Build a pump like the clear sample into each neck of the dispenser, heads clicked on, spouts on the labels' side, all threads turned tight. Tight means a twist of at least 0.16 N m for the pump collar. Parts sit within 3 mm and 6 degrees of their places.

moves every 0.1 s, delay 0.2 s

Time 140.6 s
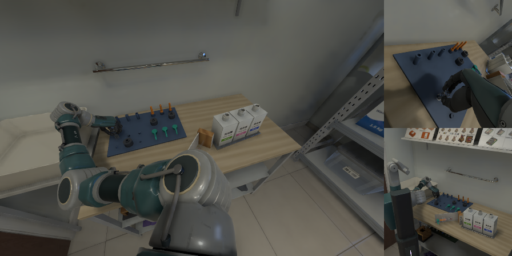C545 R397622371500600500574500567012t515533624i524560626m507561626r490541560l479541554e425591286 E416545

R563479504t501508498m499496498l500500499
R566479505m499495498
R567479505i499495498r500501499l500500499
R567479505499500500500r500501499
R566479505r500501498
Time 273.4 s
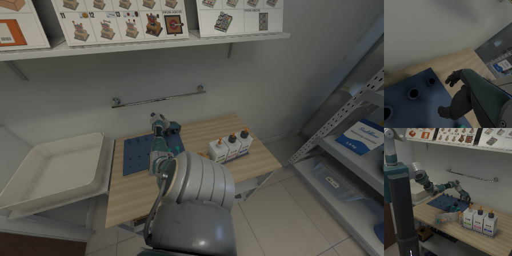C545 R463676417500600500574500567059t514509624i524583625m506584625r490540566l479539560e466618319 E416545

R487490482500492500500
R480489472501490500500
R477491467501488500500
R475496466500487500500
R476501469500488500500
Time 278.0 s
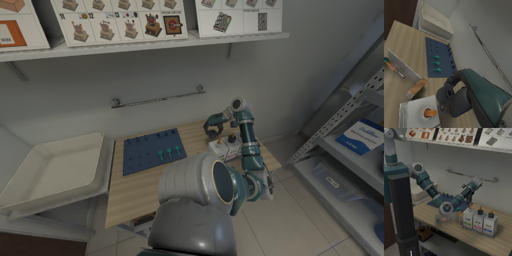C545 R531629373500600501402500519037t515520624i524572626m506573625r490542556l478542551e558611297 E416545

R505500497
hold
hold
hold
hold
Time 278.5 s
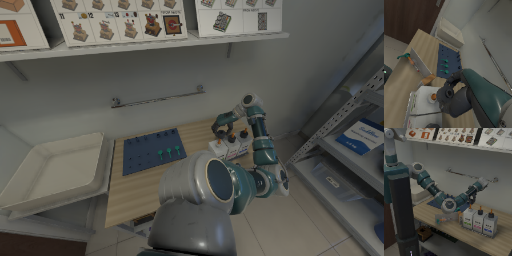C545 R537628371499600500400499506037t515520624i524572626m506573625r490542556l478542551e562607297 E416545

R498500500
R498500500500500499500
R498500499
hold
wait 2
R497509497
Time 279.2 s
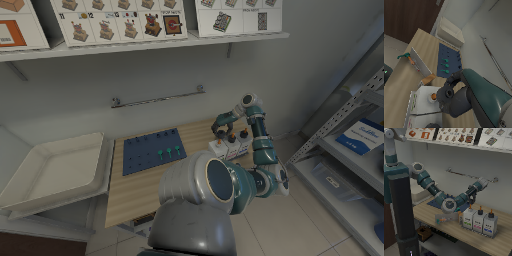C545 R537629372500600500400500506037t515520624i524572626m506573625r490542556l478542551e562607297 E416545

R496519494
R497521494501500499500
R497517496
R498515498t502519496m500491498r500501500
R499516498
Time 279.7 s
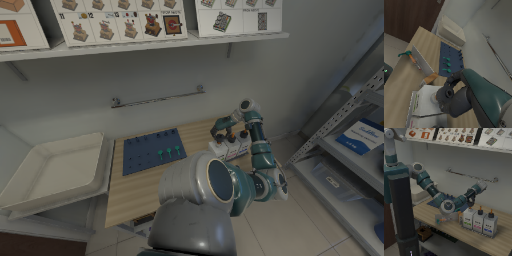C545 R536636370501600501400501506037t515520624i524572626m506573625r490542556l478542551e560610294 E416545

R499516499
R499515499
R499513499
R499512498
R499507499
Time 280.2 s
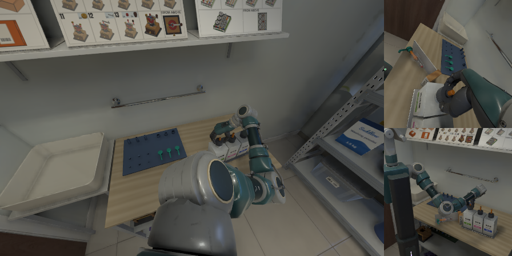C545 R536645370501600500400501506037t515520624i524572626m506572625r490543556l478542550e559612293 E416545

hold
hold
R499504499499522500500
R499504499499545500500e485523467
R499504498500556500500e478528460
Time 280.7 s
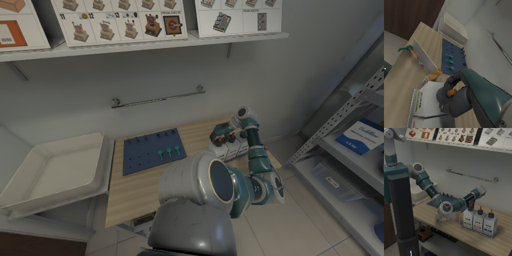C545 R536645370501600500403501526037t515519624i524571625m506572625r490543556l478542550e558614291 E416545

R500504498500557499500e473527463
R500504499500557499500e469526469
R500504499500557500500e464526476
R500504498500556500500e458526485
R500504498500556499500e452525495
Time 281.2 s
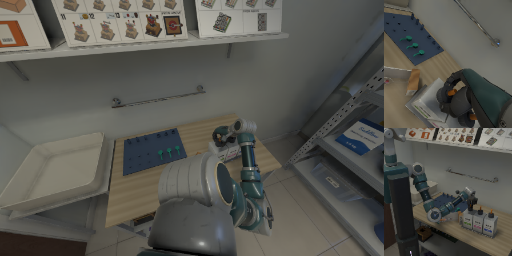C545 R536645371500600500469500595037t515520624i524572625m506572625r490543556l478542550e544627274 E416545

R499504498499557499500t504519496e447523505
R499504498499557499500e445520515
R499504498499557499500
R499503497499557499500
R498503498499557499500
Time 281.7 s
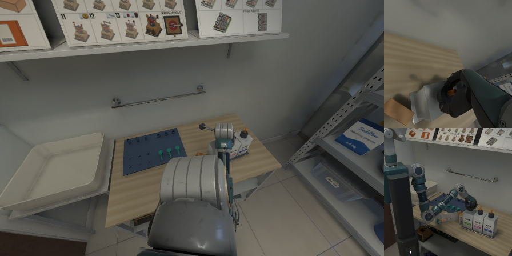C545 R537645371500600500564500577037t516520624i524572625m506572625r490543556l478542550e518638279 E416545

R498503498500557499500e445497541
R498502498500557499500e428488549
R497502499499557499500e415475558
R497502499499556500500e418459564
R497501499499552500500e435450562
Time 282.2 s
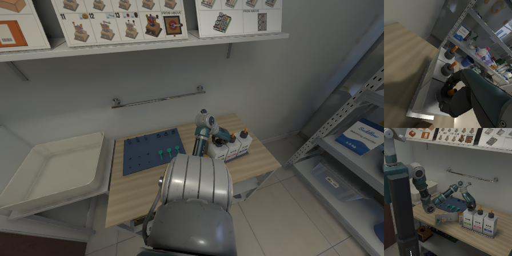C545 R538645371500600501599500487037t516520624i524572626m506573625r490543556l478542550e485634301 E416545

R497501499499534499500e463463541
R497502498
R498501498499503500500t501517496i498487497m499489497
hold
hold
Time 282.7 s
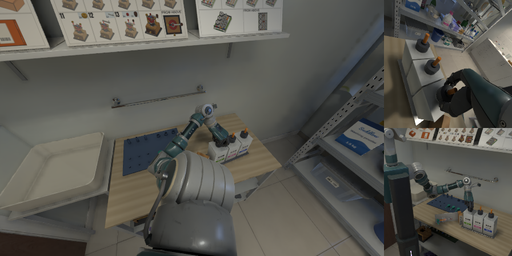C545 R538645370501600500586499449037t517521624i524573626m506573626r490543556l478542550e468620317 E416545

R499499499500500500500
hold
Rt499517496
hold
R499500499t499515497i499489498m500491498
R498501499t500506499i500496499m500496499
R497502498500499501500t500499500i500501500m500501500e494495502
R497502499500498501500t500499500m500501500e490493503
R497501499500497501500t500498500i499501500m500501500e491494502
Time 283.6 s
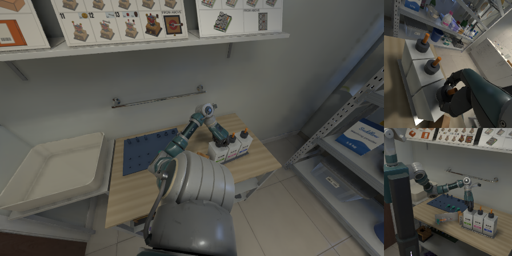C545 R538645370501600500586499450039t517521624i524575626m506574626r490543556l478542550e467620318 E416545

R498501499500482501500t500497500i499501500m500501500e493505488
R499502499501463501500t500496500i500502500m500503500
R500502498501450501500
R500500499501445501500i500501500m500502500e512526459
R501500499501444501500m500501499
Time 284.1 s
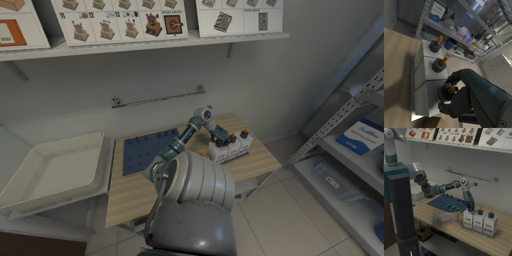C545 R537646370499600500600501503048t517516624i524580626m505579626r490543556l478542550e464624308 E416545

R501500499501444500500e531525466
R501500498501445500500i500499500m500499499
R501500498501445501500t499500500r500499502l500499501
R501499498500444502500
R501499499500444501500m501499500r500498506l501498505
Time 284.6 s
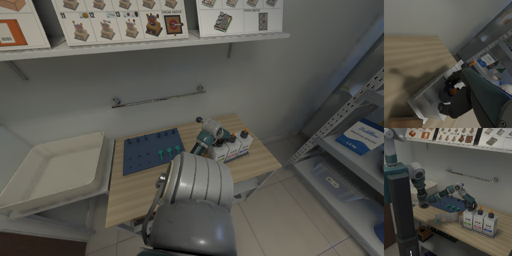C545 R537646371500600500560500580049t517516624i524579626m505580625r490543556l478542551e481636292 E416545

R501499499501444501500t499499500r500500504l501499504
R501500498501445502500r500499503l501498504
R501499498500445502500r500500502l500499504e567493502
R500499499500444502500t499500500i500499499r500500502l500500504
R500499499500444502500r500500502l501500502
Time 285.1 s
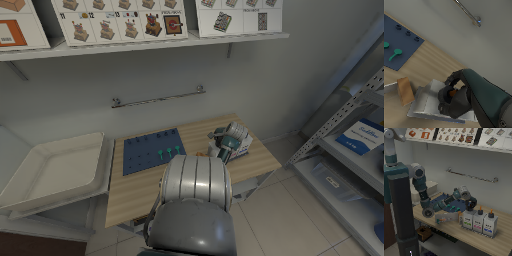C545 R536646371501600500455501589049t516515624i524579626m506579625r490541563l478539558e512638288 E416545

R500499499500444502500r500500502l501500501e564474514
R500498500500444501500r500500502e575462511
R501498499500446501500r500500502e576451513
R501499498499463501500r500499501e550461513
R500500498499484501500
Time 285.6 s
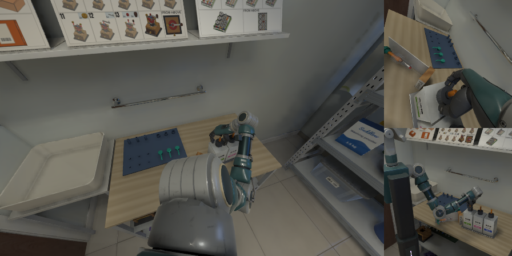C545 R536646371500600501402500520049t515515624i524578625m506579625r490541565l479539559e547622293 E416545

hold
R498499499
hold
hold
hold
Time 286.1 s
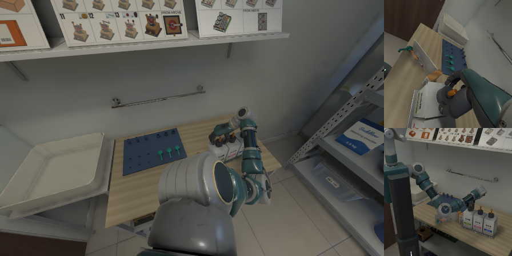C545 R536646370499600500400499506048t515515624i524578625m506579625r490540566l479539559e552618295 E416545

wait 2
R499499499500501499500t500504500i500496500m500496500e504497501
Rt500505500e507495499
R500499499500502500500i500496500m500496500e508494498
R499500499500505500500t500499500i500496500m500496500e506496496
R499500499500522500500i500496500m500496500e497507484
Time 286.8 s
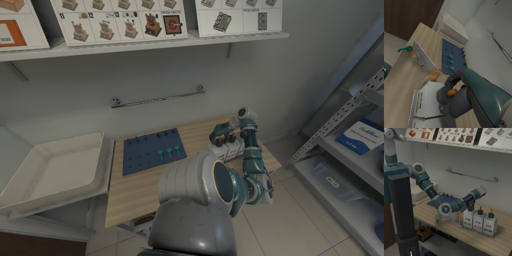C545 R536646370500600500400500508042t515518624i524574625m506575625r490540566l479539559e554616294 E416545

R499500499500541500500i500501500m500495500
R500500499501552499500t501504500i499500500m500499500e473529467
R500501499501555499500t501512499i499496500m500496499r500500498l500500499
R500501499500556499500t501518497i499492499m500492497r500500497l500500497e462527474
R500501499500556499500t501518496i499491498m499491497r500500497l501500497
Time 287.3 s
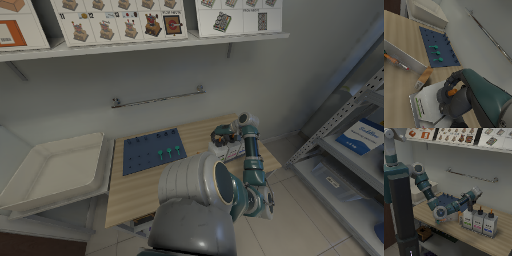C545 R536646371500600500421500562041t515517624i524573625m506573626r490540566l479539559e546626280 E416545

R500501499500556499500t501518496i499489498m499488497r500500497e454523489
R500501499500555499500r500500497l501501498
R500501499500556499500l500500498
R500501499499556499500m500489497r500500497l500500498e444513515
R500501498499556499500t501518496l500500498
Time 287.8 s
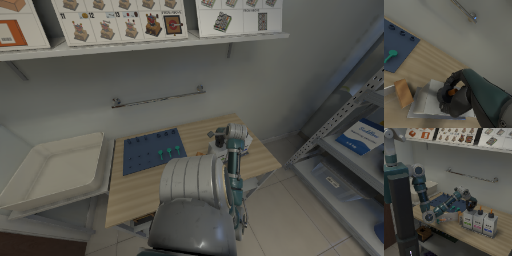C545 R537646371499600501520500598038t515519624i524572625m506573625r490540561l479539555e522637275 E416545

R499501498499556499500
R499501498499556498500r500501498l500501498
R499501498498555499500
R499500498498555499500e440483551
R499500499499556499500r500501499l500501499e426469560
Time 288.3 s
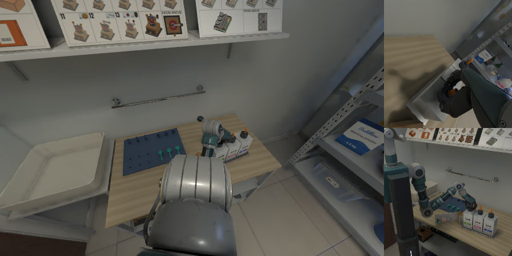C545 R537646371500600501593500536038t515520624i524572625m507573626r490541557l479540552e495638290 E416545

R498500499499556499500e431456564
R497500499498551500500e448449562
R497500499498533500500r499501499l500501500e472463542
hold
hold
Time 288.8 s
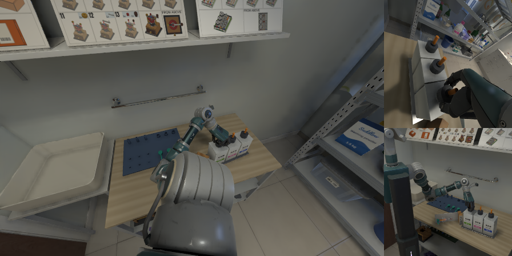C545 R538646370500600501588500453038t515520624i524572626m507573626r490542556l478541551e466619317 E416545

hold
R499499499500500500500
hold
hold
hold
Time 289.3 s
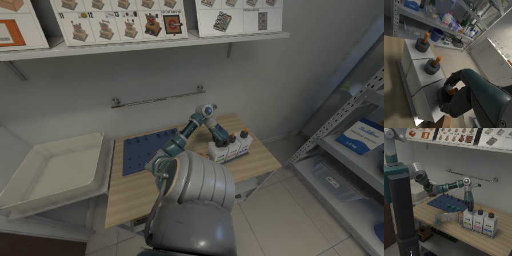C545 R538646370501600500586499448038t516520624i524572626m507573626r490542556l478542551e465619318 E416545

R498500499500498501500t500515497i498491498m499490497r500501500
Rt500506499i499496499m500496499
R497500499500497501500t500499500i500501500m500501500r500499500
R497500499499494501500m500501500r500499500
R498500499499477501500t499498500i500501500m500501500
R499501500500459502500t499497500i500501500m500501500
